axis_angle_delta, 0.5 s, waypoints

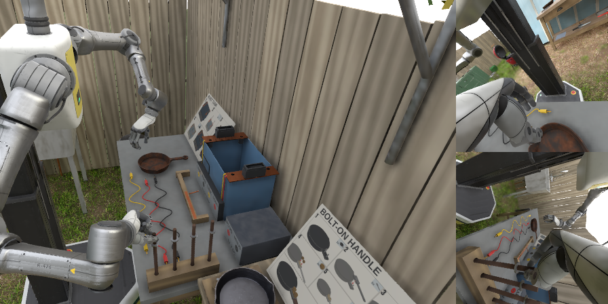R 294 -477 232, 70 12 -71, -17 99 0, 0, tips 17 39 133, 18 60 135, 7 47 76, -11 44 68. L 346 199 154, 0 0 -100, 82 57 0, 45, tips 14 -20 134, 25 -81 135, 6 -82 135, -11 -82 131. Base. Camera 216 -1111 918, 36 77 -52, 93 -37 9

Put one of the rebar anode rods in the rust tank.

right position: 0.2 0.2 5.3; rotation: -0.75 -0.65 0.07 0.1; thumb: 0.5 3.6 -1.9; index: 0.8 -3.5 -2.1; middle: 0.0 0.0 -0.6; ring: 0.0 0.2 -0.6
left position: 0.0 0.0 0.0; gripper: 4.5; thumb: 0.0 0.0 0.0; index: 0.0 0.0 0.0; middle: 0.0 -0.1 0.0; ring: 0.0 0.0 0.0
base: 0.0 0.0 0.0
